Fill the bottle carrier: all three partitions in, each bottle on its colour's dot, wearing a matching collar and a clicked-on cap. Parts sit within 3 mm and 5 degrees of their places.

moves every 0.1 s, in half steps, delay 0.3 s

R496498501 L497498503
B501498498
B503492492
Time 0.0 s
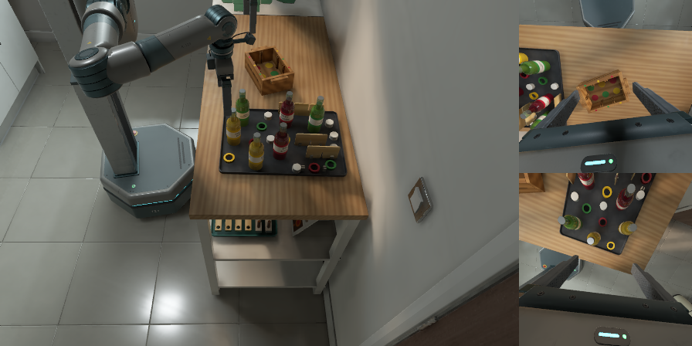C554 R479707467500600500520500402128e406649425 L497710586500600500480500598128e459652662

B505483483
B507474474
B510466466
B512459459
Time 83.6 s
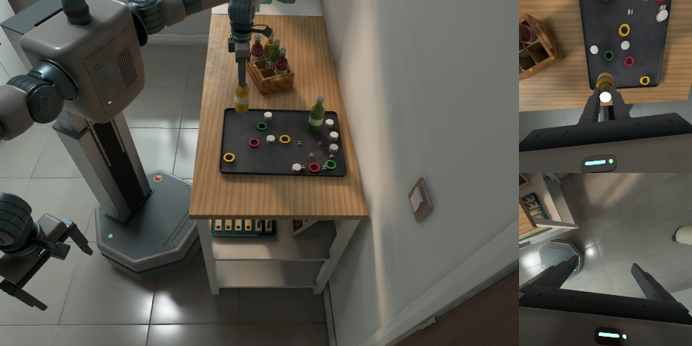C554 R401707318500600500456500410128e317650329 L494718516500600500509500400025e495668599

L534460634
L533460632
L533460632
L533460632
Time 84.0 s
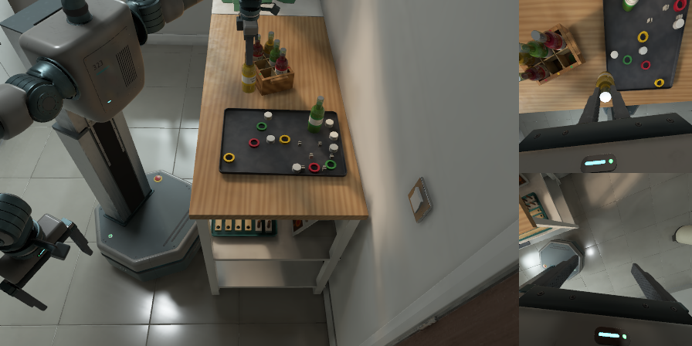C554 R401707318500600500456500410128e317649329 L500712538500600500509500400025e478668617

L533462632
L533480632
L532504626
L528538609
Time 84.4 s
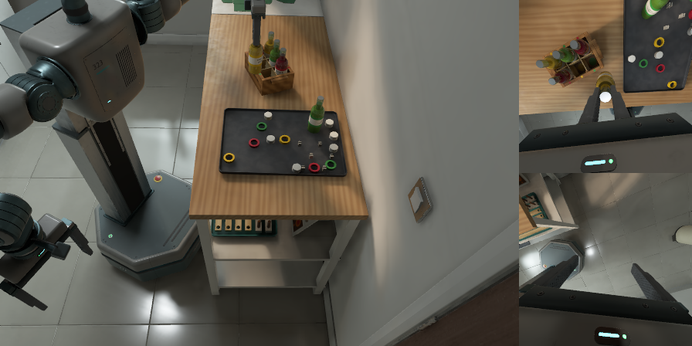C554 R401707318500600500456500410128e317649329 L505707557499600500509500400025e463669627

L522562583e443510528
L512568553e461510517
L506558525
L502536508
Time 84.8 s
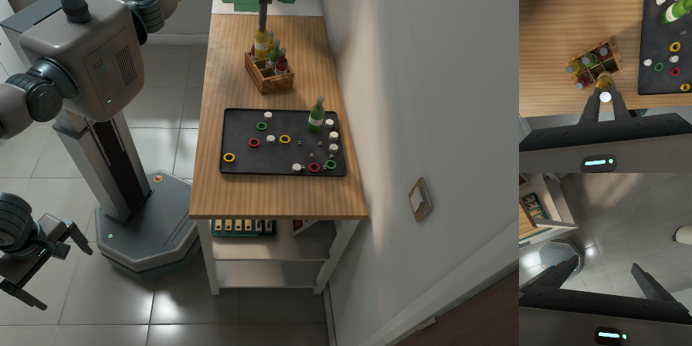C554 R401707318500600500456500410128e317649329 L511709577500600500509500400025e451670632

hold
L498502500
hold
hold
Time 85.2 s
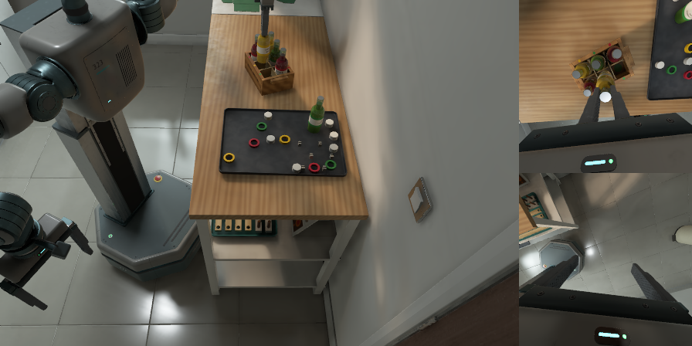C554 R401707318500600500456500410128e317649329 L512718582500600500509500400025e448671634

hold
hold
L497496497
hold
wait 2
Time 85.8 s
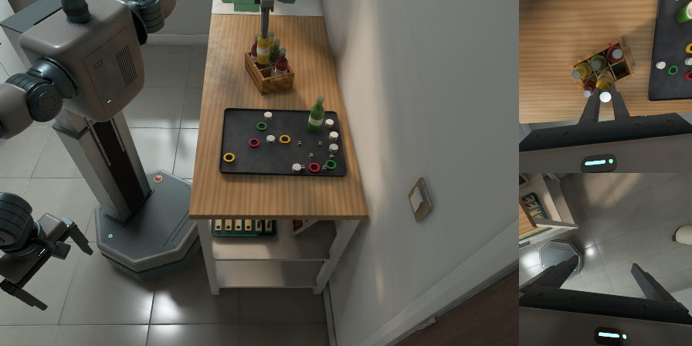C554 R401707318500600500456500410128e317649329 L512719582500600500509500400025e448671634

hold
L496510501
L496526499
L494546501
L496560501
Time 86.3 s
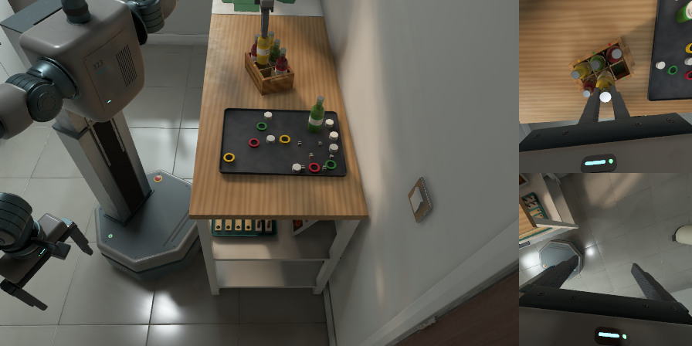C554 R401707318500600500456500410128e317649329 L512719582500600500509500400025e448671634

L496570501
L498574500
L498564499
L498548500
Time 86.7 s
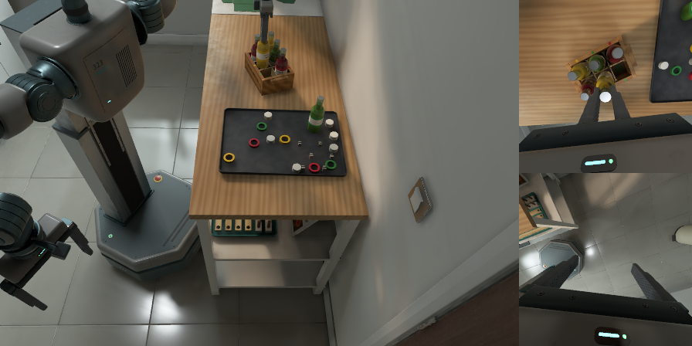C554 R401707318500600500456500410128e317649329 L512729582500600500509500400025e446670634

L496526501
hold
hold
hold
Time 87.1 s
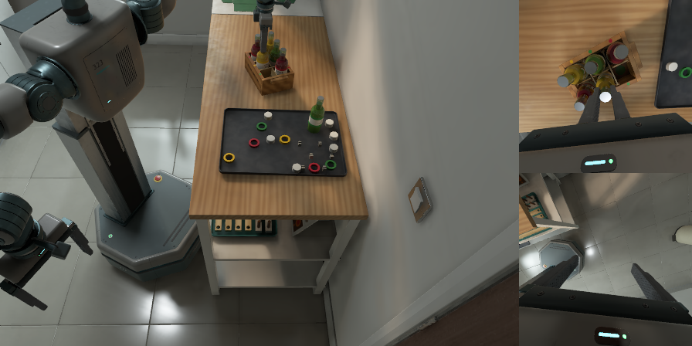C554 R401707318500600500456500410128e317649329 L512739582500600500509500400025e446670635

L498498500498500500500
hold
hold
hold
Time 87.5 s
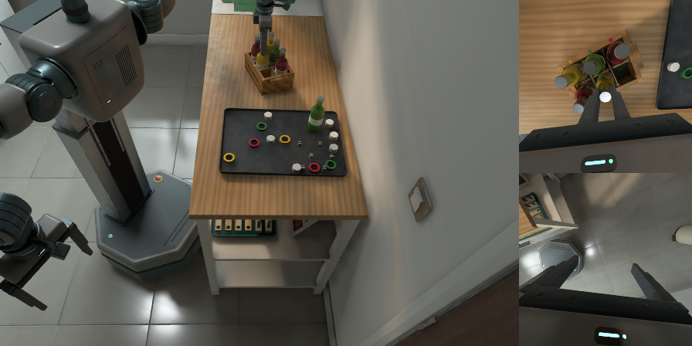C554 R401707318500600500456500410128e317649329 L512739582500600500509500400025e445670635

L498500499500500500512
hold
hold
L498500500
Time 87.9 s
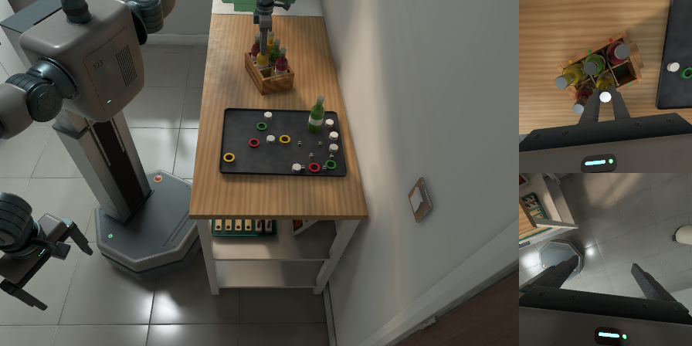C554 R401707318500600500456500410128e317649329 L512739582500600500509500400037e445670635

L498488500
L498466500
L500434498e508504498
L503404495e517506494
L515390476500500500506
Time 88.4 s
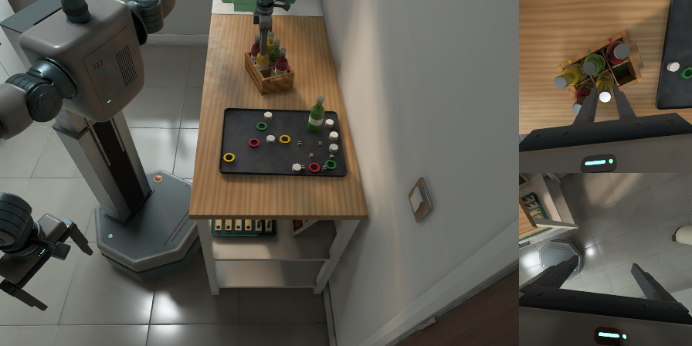C554 R401707318500600500456500410128e317649329 L512737581500600500509500400037e445670635

L533394449
L553420422
L569456399
L577484389
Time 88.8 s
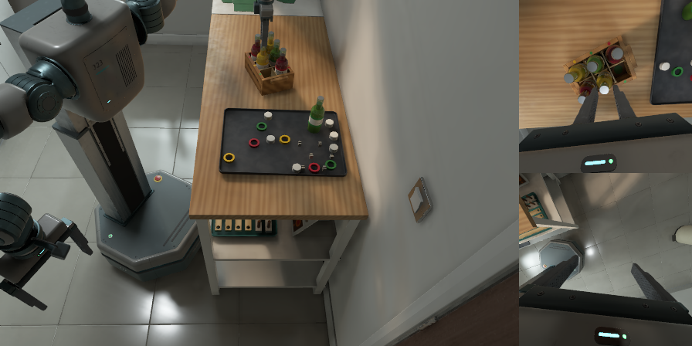C554 R400707318500600500456500410128e317649329 L514721578501600500509500400043e451671632

L577502383
L577508383
L577510383e606494411
L577510383e602494408
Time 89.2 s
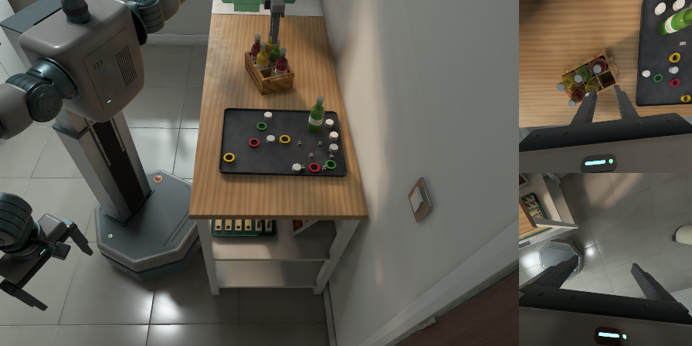C554 R401707318500600500456500410128e317649329 L525716563500600500509500400043e471670621

L579508383
L579510383
L579510383
L579510383
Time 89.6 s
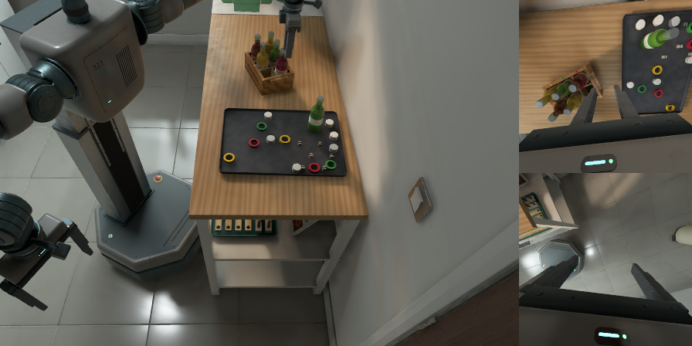C554 R401707318500600500456500410128e317649329 L540718541499600500509500400043e489669606

L579510383
L576516387
L570528397
L558536416
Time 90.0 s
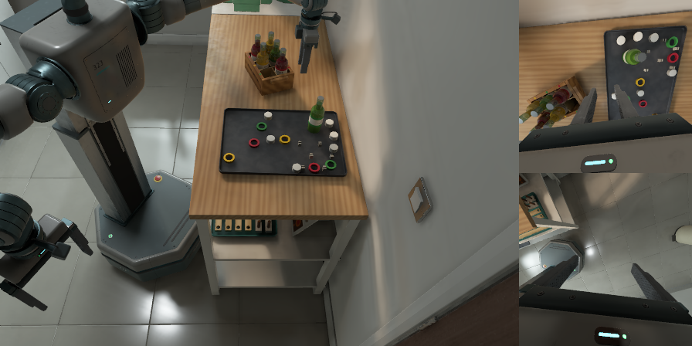C554 R401707318500600500456500410128e317649329 L552719523499600500509500400043e503669587

L543536438
L528528463
hold
hold
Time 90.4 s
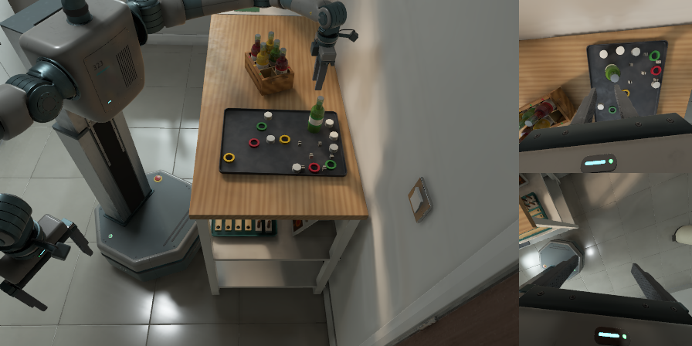C554 R401707318500600500456500410128e317650329 L563724506499600500509500400043e511671570

hold
hold
hold
hold
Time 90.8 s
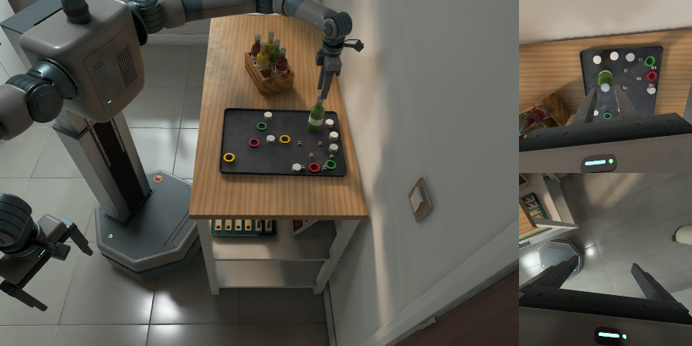C554 R401707318500600500456500410128e317650329 L566727503500600500509500400043e512672568

hold
hold
L499498504
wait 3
L499516502
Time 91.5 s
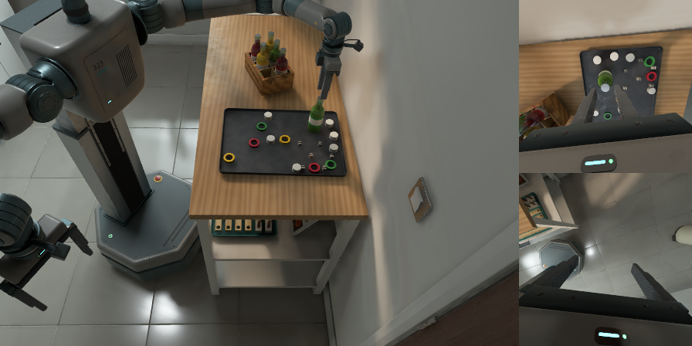C554 R401707318500600500456500410128e317650329 L566727503500600500509500400043e512672568

L499536502
L499556502e500518500
L499564502
L498558500
L498546500
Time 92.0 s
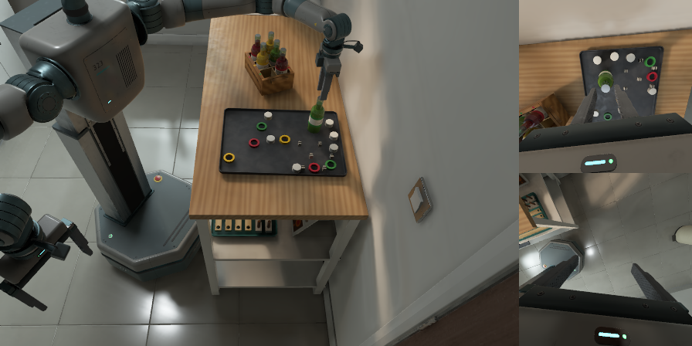C554 R401707318500600500456500410128e317650329 L566730503500600500509500400043e512674568

L499528502
hold
hold
L497500503500500500460
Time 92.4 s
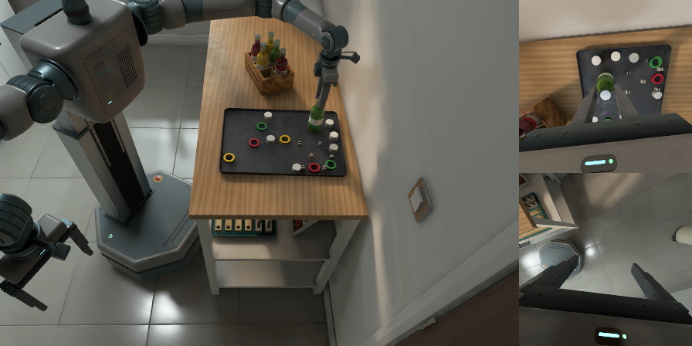C554 R401707318500600500456500410128e317650329 L566740503500600500509500400043e512677568

L498500500500500500460
L498498500500500500460
L499498502
L499496502
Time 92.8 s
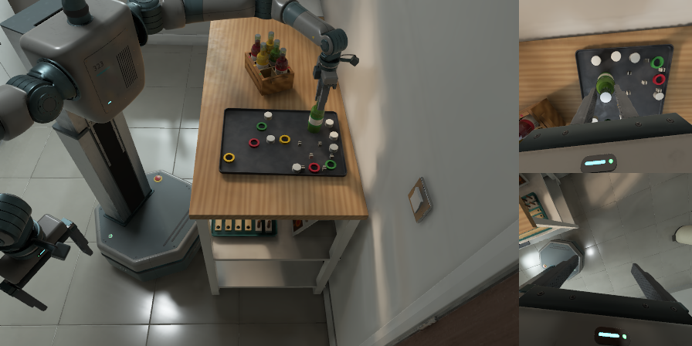C554 R401707318500600500456500410128e317650329 L566741503500600500509500400026e511677569

L499478502
L495456505
L486426518
L471406536
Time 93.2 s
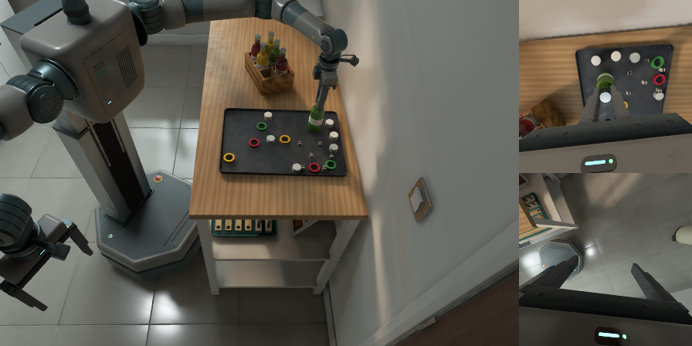C554 R401707318500600500456500410128e317650329 L566741503500600500509500400024e512677568

L455408560
L441420580
L430434595
L425440600
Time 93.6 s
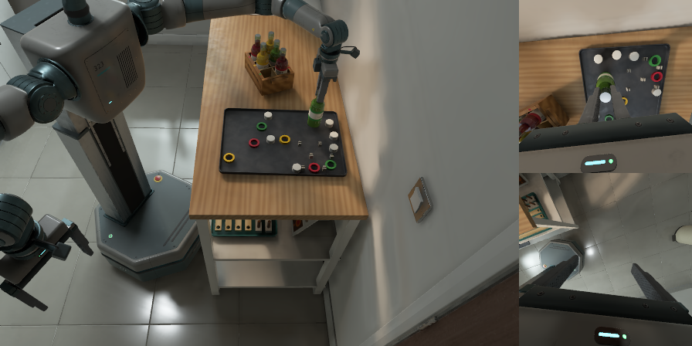C554 R401707318500600500456500410128e317650329 L562728507500600500509500400024e510672574

L423442600
L425442600
L423442598
L425442598
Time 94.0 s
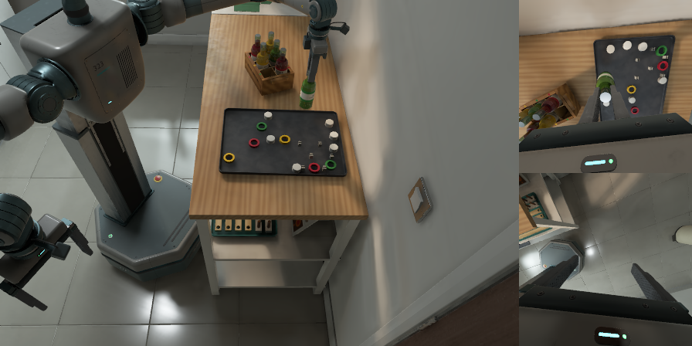C554 R401707318500600500456500410128e317650329 L551718523501600500509500400024e501669590

L423442598
L423442600e428490577
L422448603e421490576
L424458602
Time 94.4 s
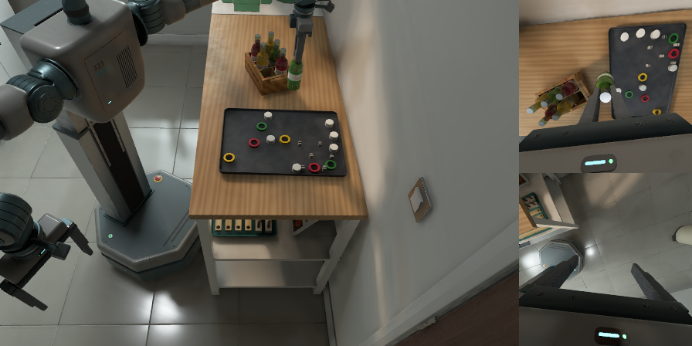C554 R401707318500600500456500410128e317650329 L539709540500600500509500400024e490667605

L423492600
L429526593
L441560573
L461576550
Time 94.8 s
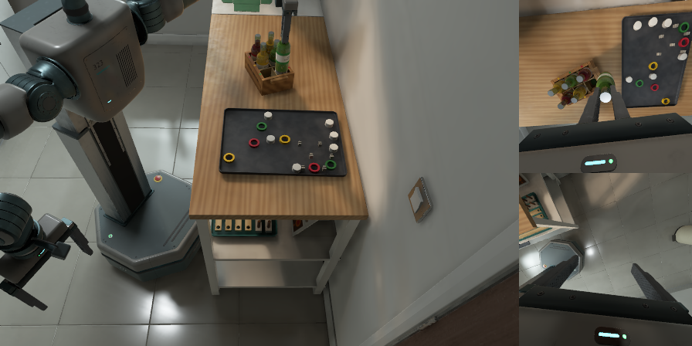C554 R401707318500600500456500410128e317649329 L526702557501600500509500400024e476667618

L478572528
L489556513
L495532503
hold
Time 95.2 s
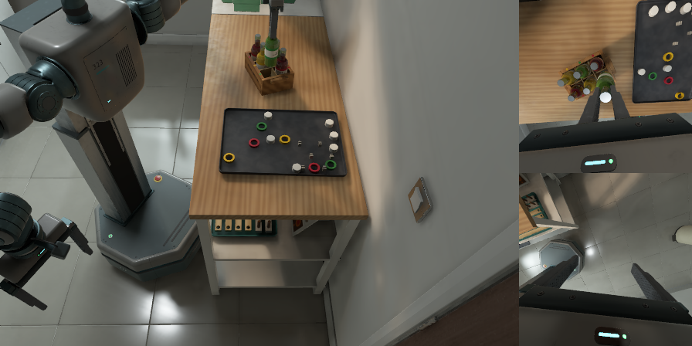C554 R401706318500600500456500410128e317649329 L519712566500600500509500400024e463670627

hold
hold
hold
L498496500
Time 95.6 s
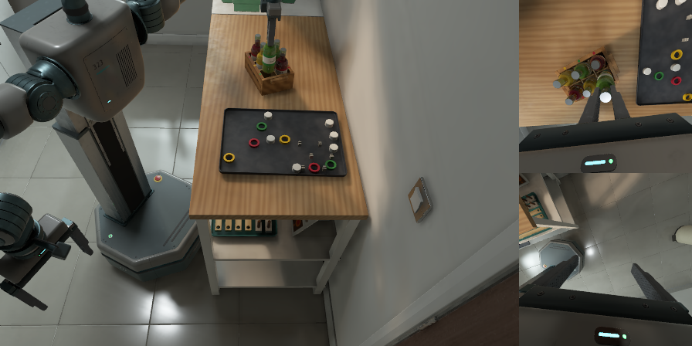C554 R401707318500600500456500410128e317649329 L518719567500600500509500400024e461670627

hold
L498496499
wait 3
L498510500
L498528499
L496548501
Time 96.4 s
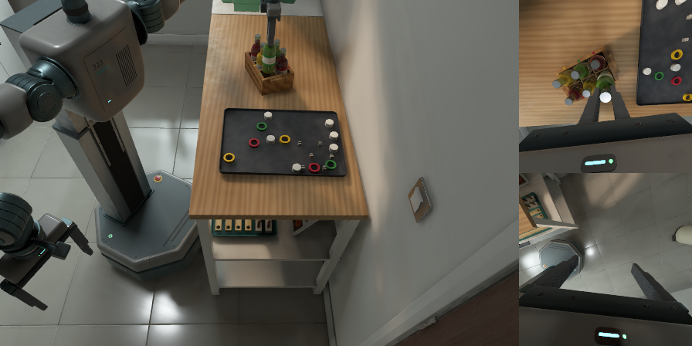C554 R401707318500600500456500410128e317649329 L518719567500600500509500400024e462670627

L496560501
L498570500
L498574500
L496564501
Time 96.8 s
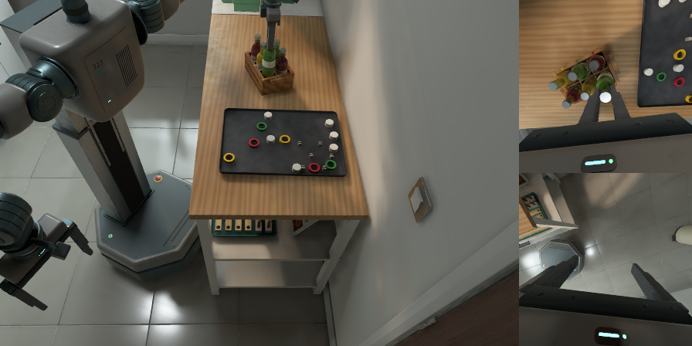C554 R401707318500600500456500410128e317649329 L518726567500600500509500400024e460670628

L496546501
L496526501
hold
hold
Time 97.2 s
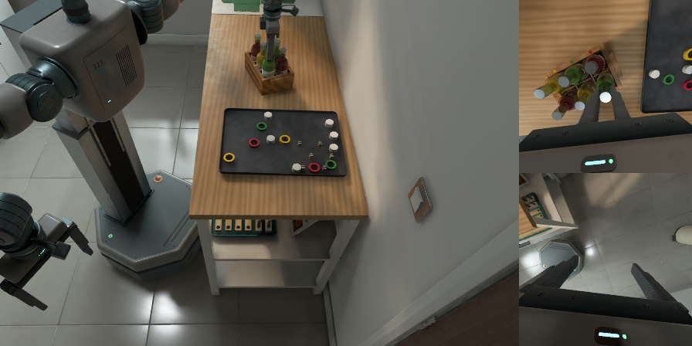C554 R401707318500600500456500410128e317649329 L518737567500600500509500400024e460671628

hold
hold
L498502500498500500512
hold
hold
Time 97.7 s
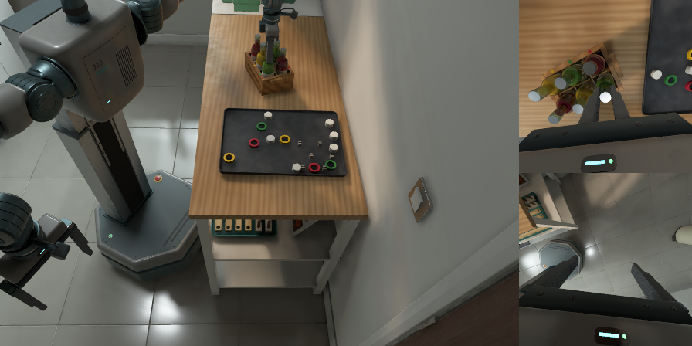C554 R401707318500600500456500410128e317649329 L518739567500600500509500400024e460671628

L498498500
L498486500
L498466500
L498436499
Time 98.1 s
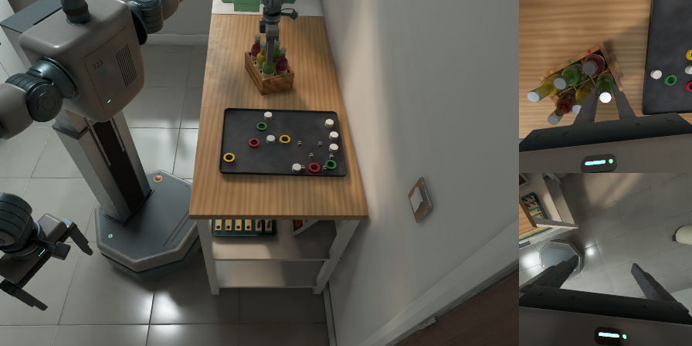C554 R401707318500600500456500410128e317649329 L518739567500600500509500400036e459671629

L499408494
L494394475500502500522
L491396447502504500500
L484420415502506500500
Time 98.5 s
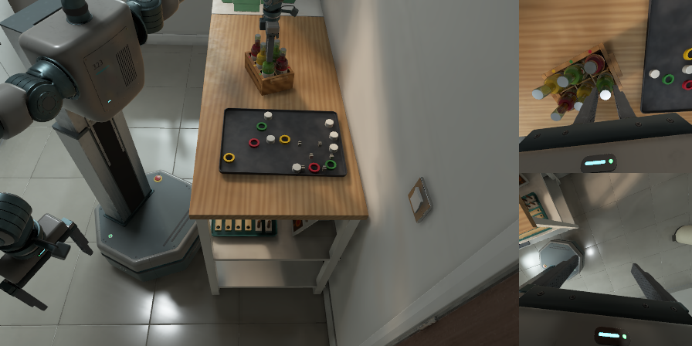C554 R401707318500600500456500410128e317649329 L518733567500600499509499400036e460671628

L482458391500510502500
Re502500500 L480502381500512502500e581494444
L480540381500512502500
L480564388500512500500
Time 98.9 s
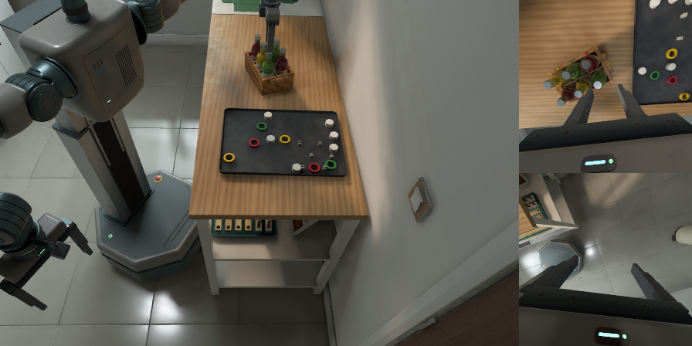C554 R401707318500600500456500410128e317649329 L517717557501600500507500400058e469670623

L481576392498512500500
L479580392498514500500
L481580392498514500500
L481580392498514499500
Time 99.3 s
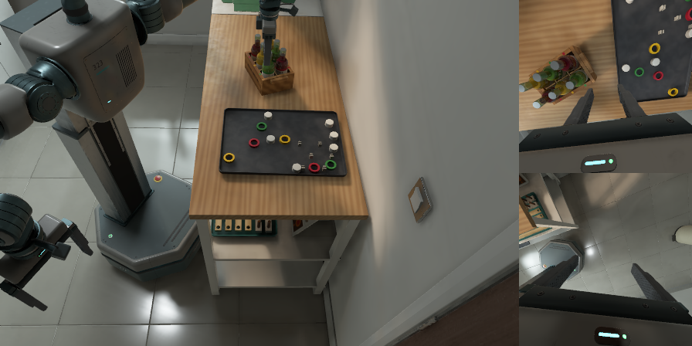C554 R401707318500600500456500410128e317649329 L514724537500600501500501400058e482670613

L482580391498514499500
L482580391498512499500e568536406
L481580392498512500500e565536402
L481580392498512500500
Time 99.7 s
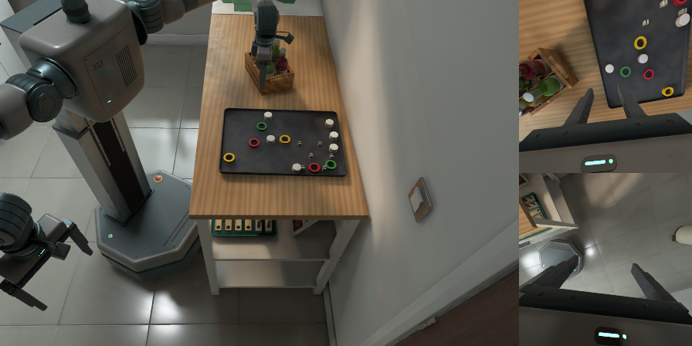C554 R401707318500600500456500410128e317650329 L511739517500600500491500400058e494675600

L481582392498512500500
L481578395498510499500
L483572403498508499500
L485562417500506498500
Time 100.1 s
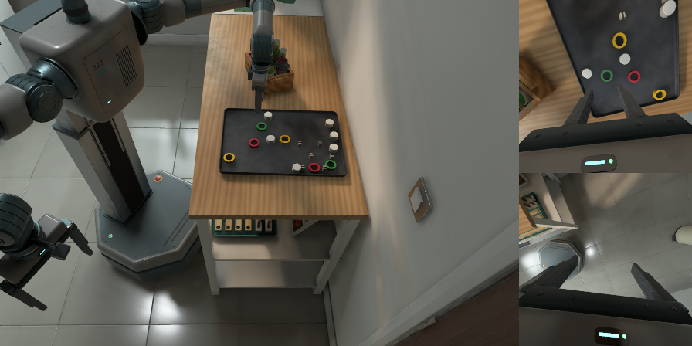C554 R401707318500600500456500410128e317650329 L508751500500600500485500401058e505682583

L489548437
L492532459498504499500
hold
L499504494
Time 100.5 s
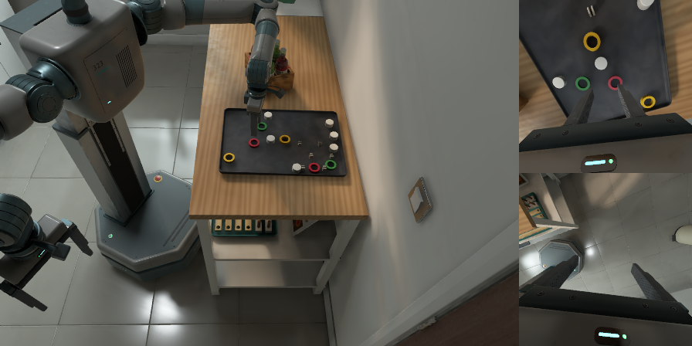C554 R401707318500600500456500410128e317650329 L505763484500600501480501402058e510690567

L498500500500500500500
hold
hold
L500516502
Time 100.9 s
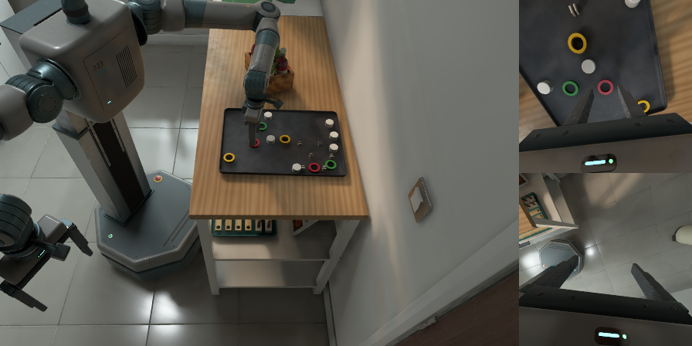C554 R401707318500600500456500410128e317650329 L505766480500600500479500402058e511691565

L499534502
L499546504
L499542504e498514499
L499530502e498510500
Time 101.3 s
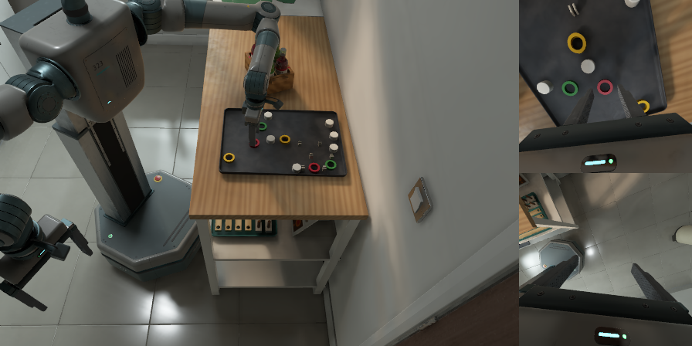C554 R401707318500600500456500410128e317650329 L505768480500600500479500402058e511693565

L499514502
hold
L500500502500500500460
L500498502498500500460
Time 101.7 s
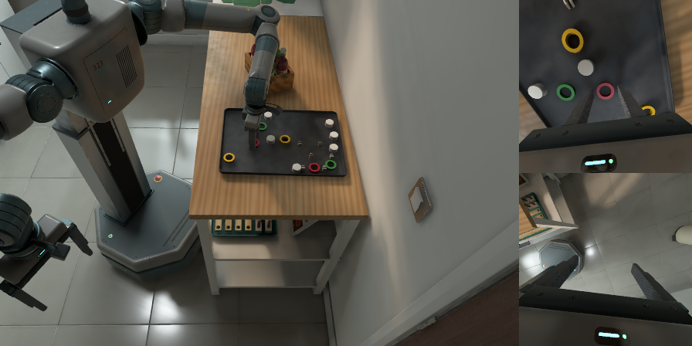C554 R401707318500600500456500410128e317650329 L505774480500600500479500402058e510695564

L499498502498500500460
L499498502500500500490
L499494502500500500490
L499476502500500500490
